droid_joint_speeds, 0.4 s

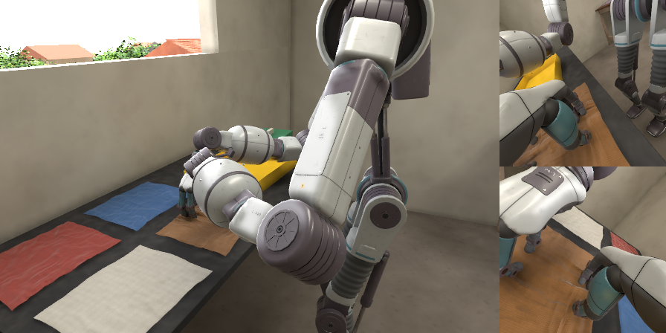R joints 26 15 -39 101 45 -75 -33, 518 89 21, 0 1 -100, 23 97 1, 37, tips 21 23 154, 30 81 156, 6 78 154. L joints 17 46 -40 119 73 -73 -60, 362 123 21, 0 0 -100, 23 97 0, 32, tips 21 -33 153, 30 -89 155, 6 -80 154. Torso joints 569. Base. Camera 22 1040 565, 28 -90 -35, -96 -29 -3

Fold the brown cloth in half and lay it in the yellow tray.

[0.00, 0.00, 0.00, 0.00, 0.00, 0.00, 0.00, 0.79, 0.000, 0.000, 0.000, 0.000, -0.017, 0.001, 0.000, -0.015, 0.001, 0.00, 0.00, 0.00, 0.00, 0.00, 0.00, 0.00, 0.94, 0.000, -0.012, 0.002, 0.000, 0.011, 0.001, 0.000, 0.016, 0.000, 0.000, 0.000, 0.000, 0.000]
